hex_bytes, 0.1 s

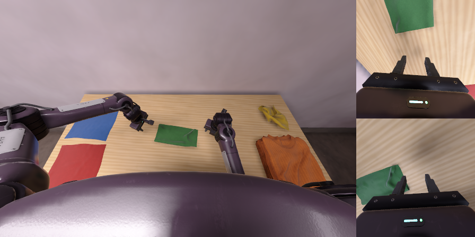R 206 682 322, 0 99 17, 91 7 -42, 50. L -223 681 365, 0 98 17, -42 16 -89, 50. Base. Head 0 58. Camera 1594, 0 85 53, 100 0 0

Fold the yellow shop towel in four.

8217B07AD7FB83E74D73F7DB7C87A28397FF73174E800800800800800
